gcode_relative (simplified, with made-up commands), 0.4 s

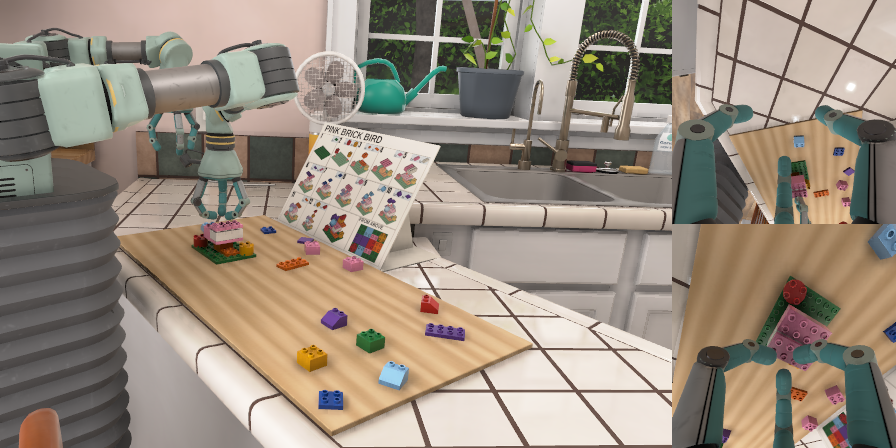R 480 33 95, 0 -1 -100, 100 -9 0, 22, tips 0 -18 133, 17 10 133, -17 9 133. L 549 370 194, 0 0 -100, 98 22 0, 80, tips 0 48 146, 42 -23 146, -42 -24 146. Base. Camera -137 -999 442, 65 70 -28, 74 -67 5

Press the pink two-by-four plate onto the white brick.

T1 G91 G1 X8.7 Y-0.1 Z-6.5 A0.0 B0.0 C0.0 S15.7
T1 M100 (thumb) 0.0 2.6 0.3
T1 M100 (index) -3.9 -1.7 0.1
T1 M100 (middle) 3.3 -1.3 0.7
T2 G91 G1 X0.0 Y0.0 Z0.0 A0.0 B0.0 C0.0 S80.2
